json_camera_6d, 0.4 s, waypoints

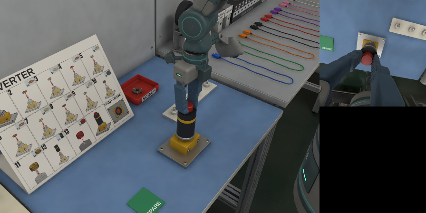R 89 -9 920, -1 77 63, 69 -46 56, 29. Base. Camera 748, 1 -77 -64
{"arm": {"position": [0.089, -0.009, 0.920], "rotation": [-0.726, -0.439, 0.529, 0.688, -0.457, 0.564], "gripper": 0.029}, "base": [0.000, 0.000, 0.000]}

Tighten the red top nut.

{"arm": {"position": [0.090, -0.007, 0.918], "rotation": [-0.557, -0.533, 0.637, 0.830, -0.346, 0.437], "gripper": 0.018}, "base": [0.000, 0.000, 0.000]}
